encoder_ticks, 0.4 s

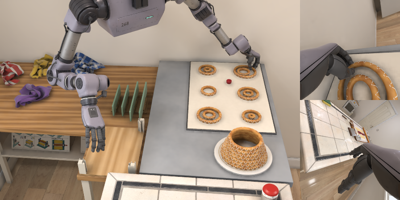R joints -20 22 135 -1 -79 9, 360 -379 252, 0 -29 -96, 100 0 0, 96, tips 15 -12 123, 26 105 124, 5 106 125, -16 106 122, -40 102 103. L joints -34 47 48 11 -21 103, 52 794 22, 0 0 -100, -1 -100 0, 9, tips 15 -37 123, 22 -60 125, 5 -61 124, -12 -41 58, -27 -38 53. Torso joints 717. Base. Camera 1443 -761 1253, -70 41 -59, 53 85 -3
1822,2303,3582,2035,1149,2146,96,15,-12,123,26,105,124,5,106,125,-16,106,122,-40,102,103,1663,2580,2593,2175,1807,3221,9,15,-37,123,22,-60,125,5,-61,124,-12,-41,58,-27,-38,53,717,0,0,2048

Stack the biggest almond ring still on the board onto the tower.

1822,2301,3582,2035,1149,2145,96,15,-12,123,26,105,124,5,106,125,-16,106,122,-40,102,103,1591,2628,2675,2255,1781,3216,0,16,-45,120,22,-56,123,5,-57,123,-12,-42,56,-27,-39,51,718,0,0,2048
